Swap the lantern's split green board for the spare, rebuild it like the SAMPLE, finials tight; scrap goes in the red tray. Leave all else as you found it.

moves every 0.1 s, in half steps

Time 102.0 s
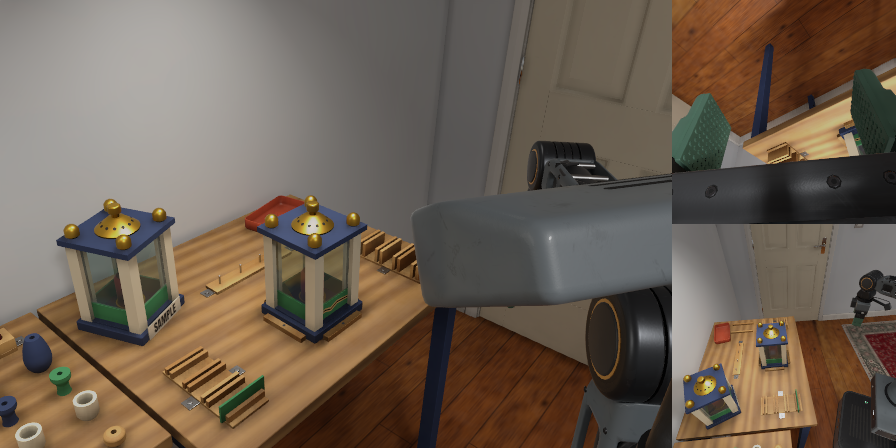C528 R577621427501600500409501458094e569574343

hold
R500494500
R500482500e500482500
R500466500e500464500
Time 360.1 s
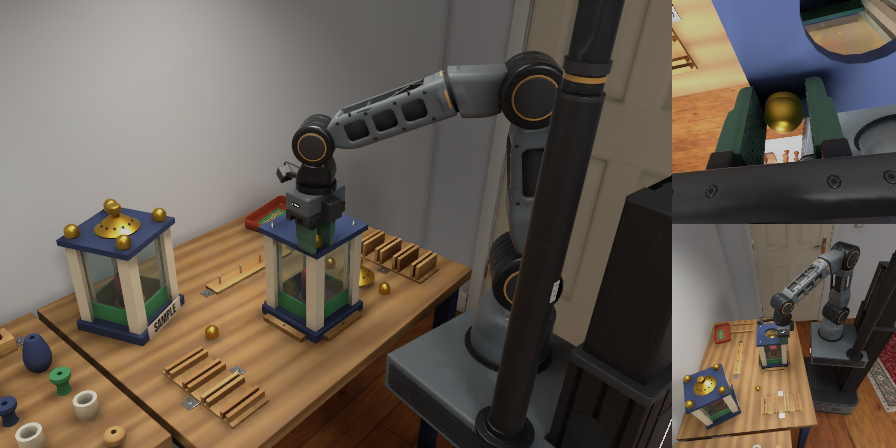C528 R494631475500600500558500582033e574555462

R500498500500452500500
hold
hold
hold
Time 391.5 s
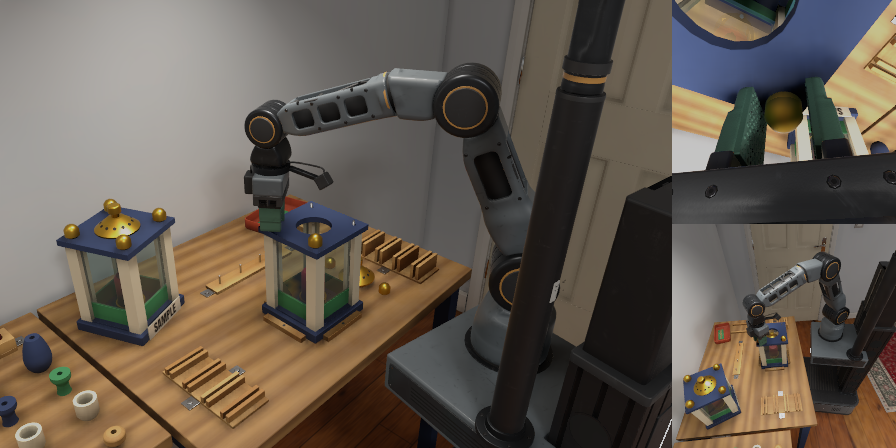C528 R473631493500600500506500400033e552562469

R500500500500380500500
R500500500502380501500
R500500500502378501500
R500498500500378500500
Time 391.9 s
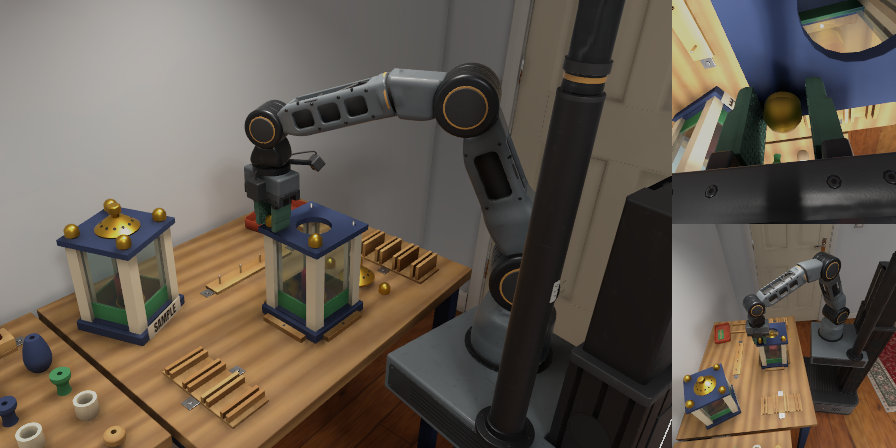C528 R473631493500600500582500442033e552562469

R500500500500378500500
R500500500501378503500
R500500500501380503500
R500498500500380500500
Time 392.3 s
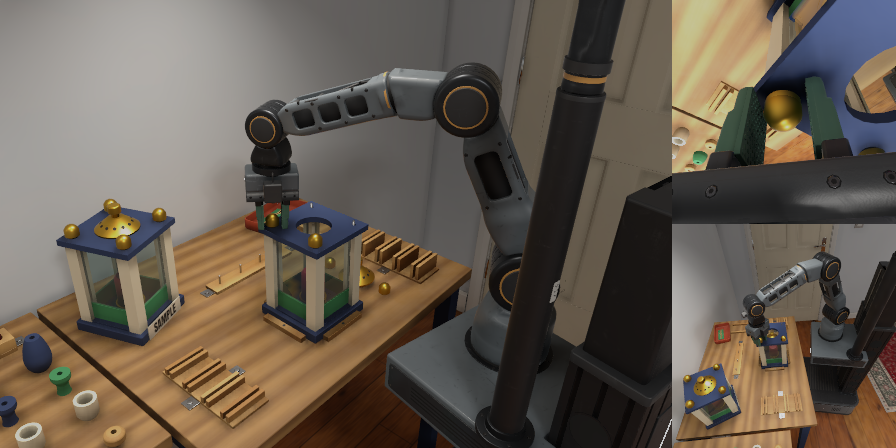C528 R473631493500600500596500527033e552561469

R502500501500378500500
R500500500502378501500
R500500500502406501467
R500500500500454500500
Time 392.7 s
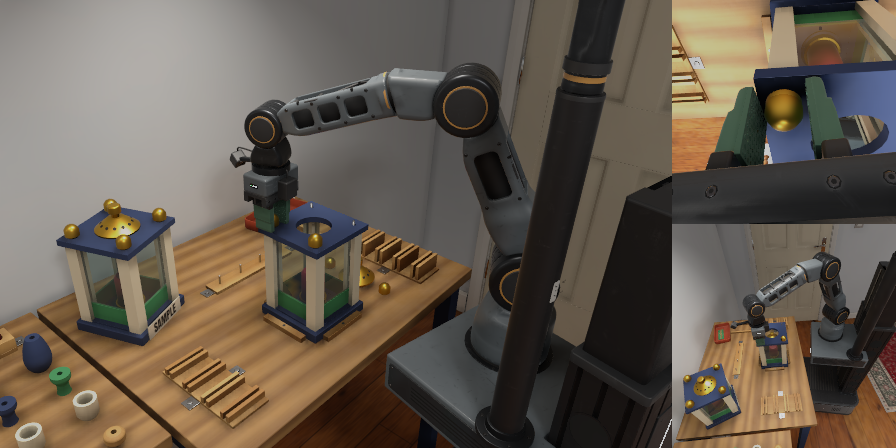C528 R473631493500600500552500586033e552562469

hold
hold
hold
hold
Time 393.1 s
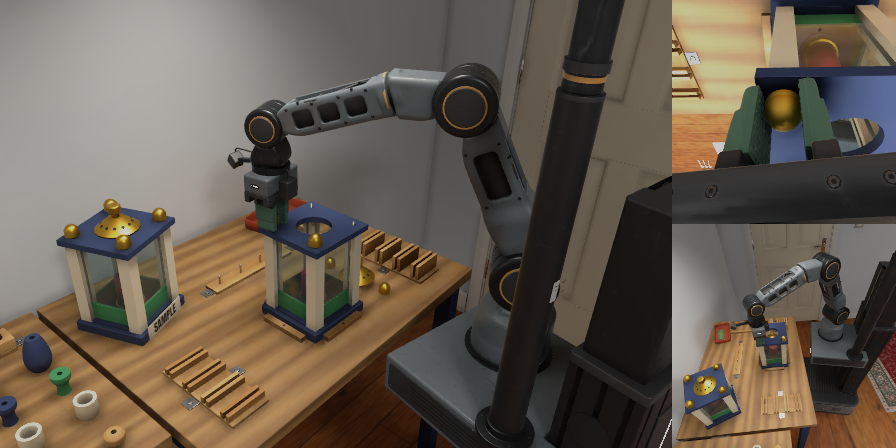C528 R473631493500600500550500586025e552562469

R500500500500526500500
R500500500500574500500
R500500500500608500500
R499500502500620500500
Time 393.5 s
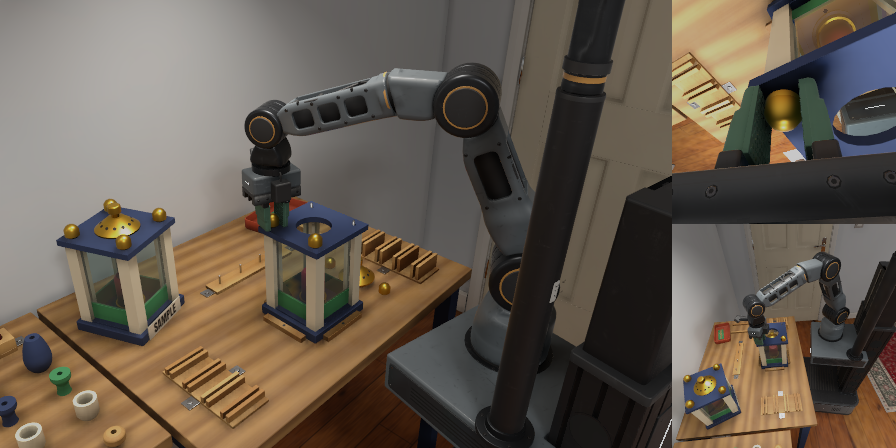C528 R473631493500600500589500545025e552562469

R501500503498620499500
R502500501498620499500
R502500501498622499500
R502500501499622497500
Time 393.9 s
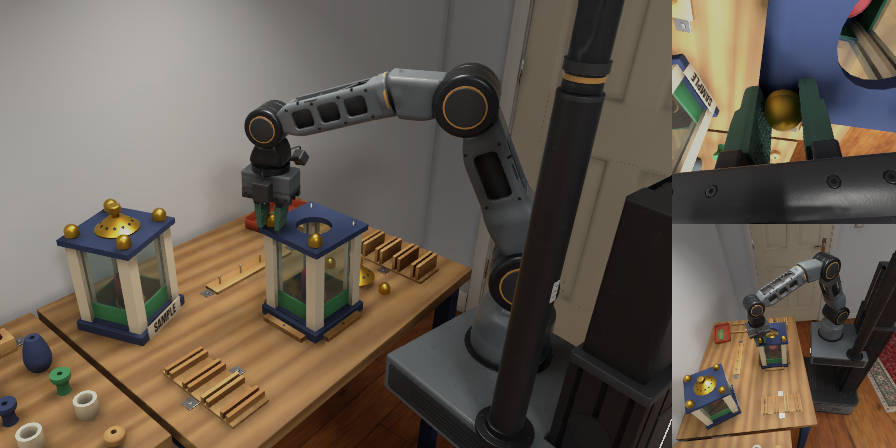C528 R473631493499600500591501459025e552562469

R502500501499622497500
R502500501499622497500
R503500502498620499500
R504500500498620499500
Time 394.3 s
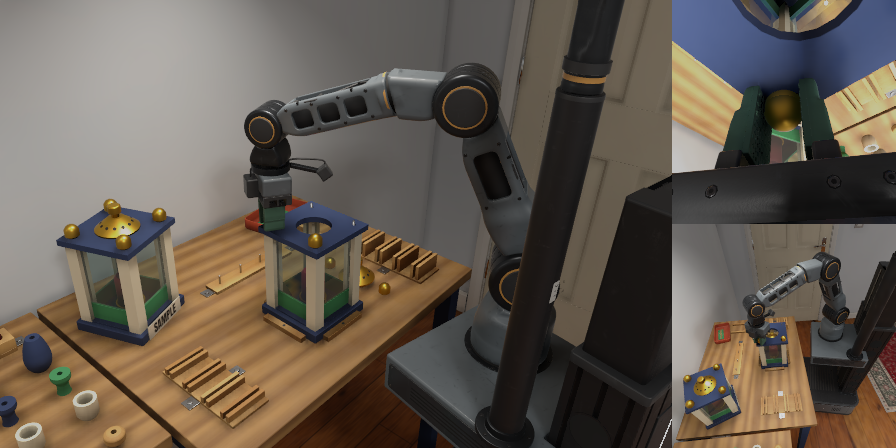C528 R473631493499600500525501403025e552562469

R504500500498622499500
R503500499498622499500
R503500499497622498500
R503500499497620498500
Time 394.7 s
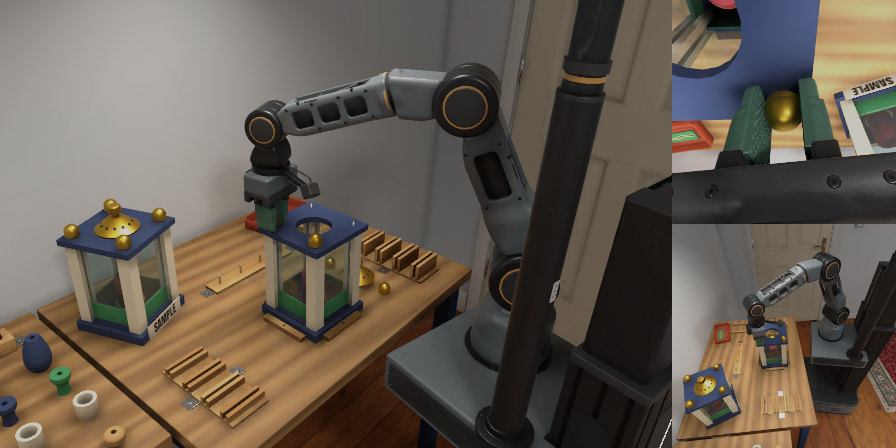C528 R473631493500600500440500420025e552562469

R503500499498622499500
R503498499498622499500
R503498499498620499500
R503498499498620499500
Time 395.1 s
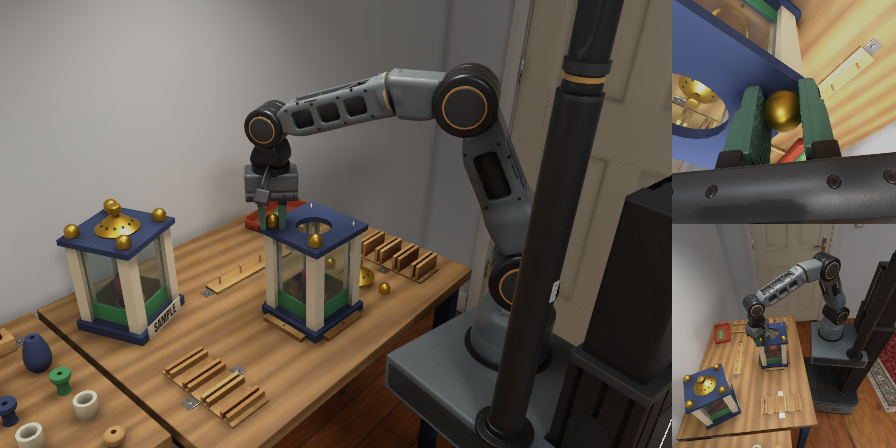C528 R473631493500600500400500496025e552562469

R502498501498622499500
R502498501498622499500
R502498501498622499500
R503498499499622497500
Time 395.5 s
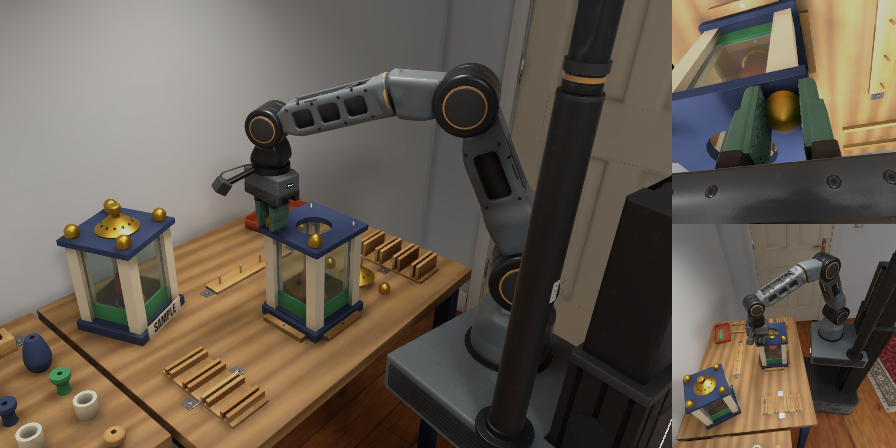C528 R473631493499600500435500576025e552562469

R503498499499622497500
R501498498499620497500
R500498500498594499500
R500498500500548500500
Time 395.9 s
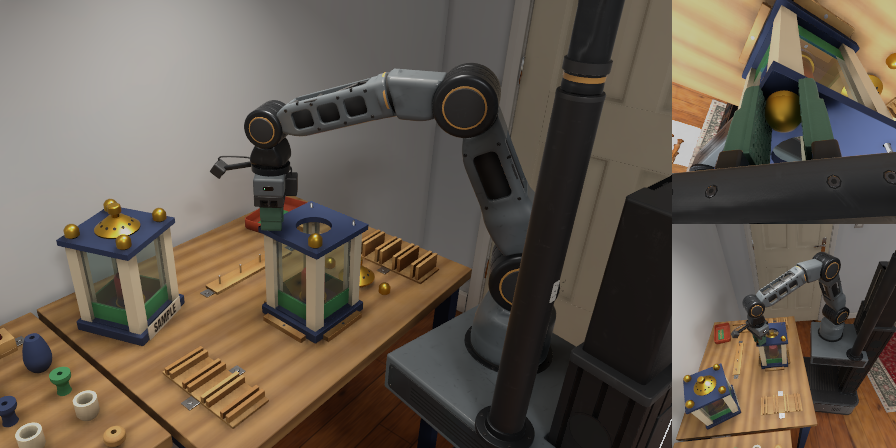C528 R473631493500600500504500600024e552562469

hold
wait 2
R502498501500500500510
R502498501500500500509
hold
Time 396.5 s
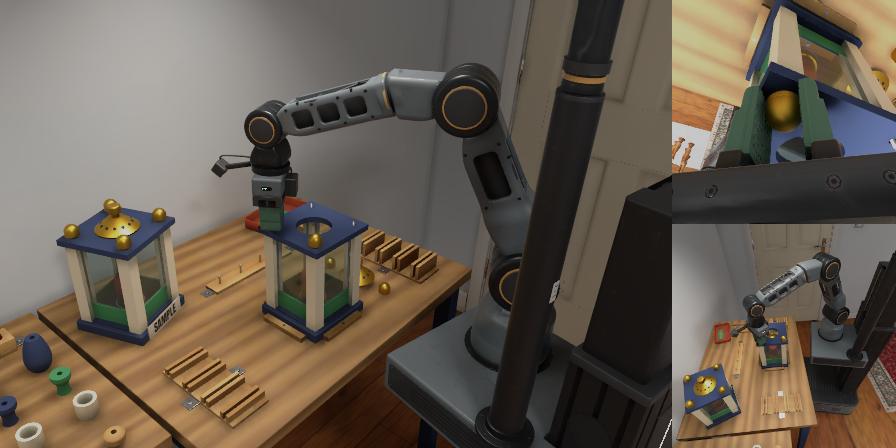C528 R473631493500600500506500600024e552562469

hold
R500500500
hold
R500500500500472500500
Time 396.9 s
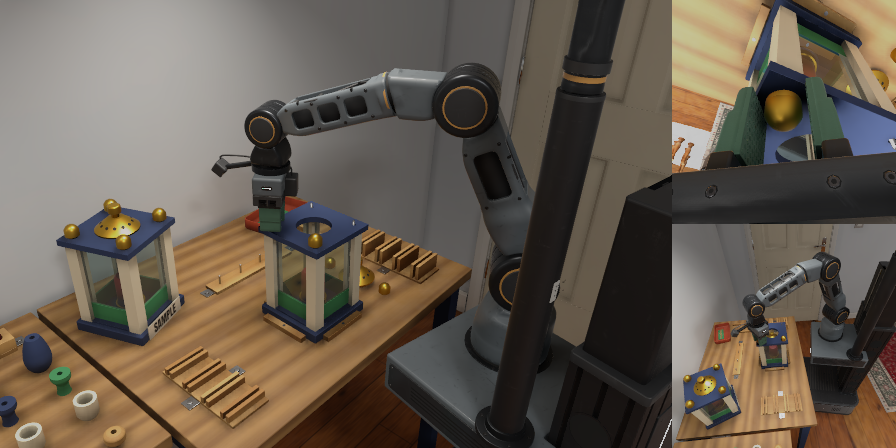C528 R473631493500600500506500600033e552562469

R500500500500426500500
R500500500500392500500
R500500500500380500500
R500500500501378503500
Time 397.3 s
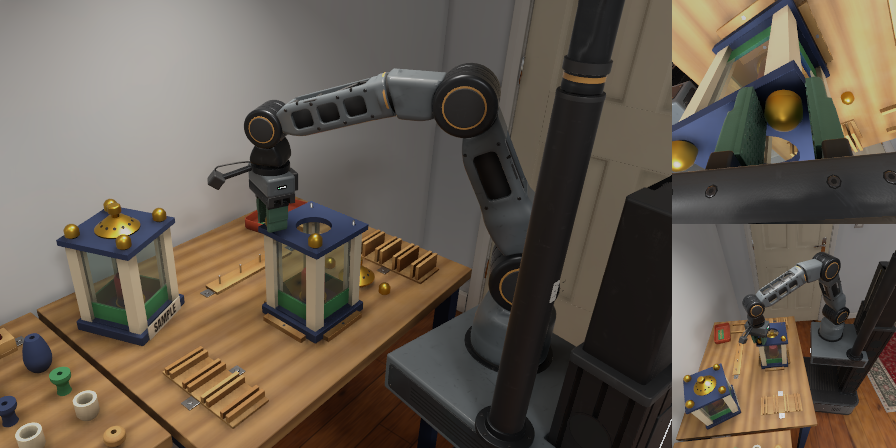C528 R473631493500600500441500581033e552562469

R500500500501378503500
R502500501500380500500
R500500500500380500500
R500500500502378501500
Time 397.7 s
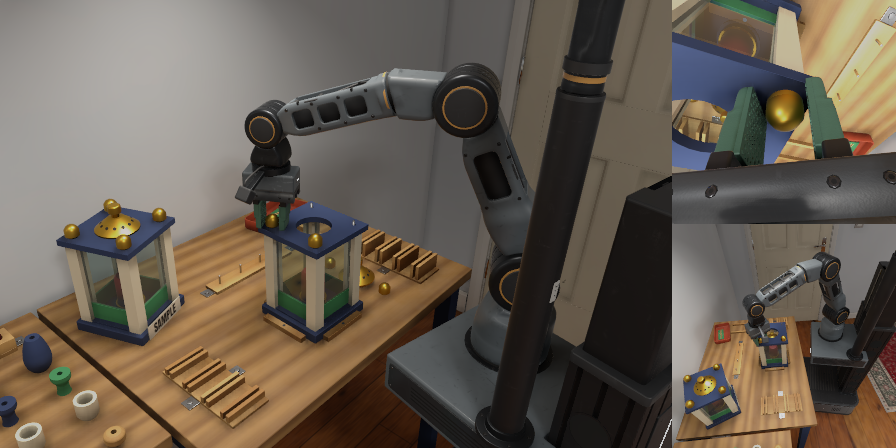C528 R473631493500600500400500505033e552562470

R500500500502378501500
R500500500500378500500
R500500500500380500500
R500500500502380501500
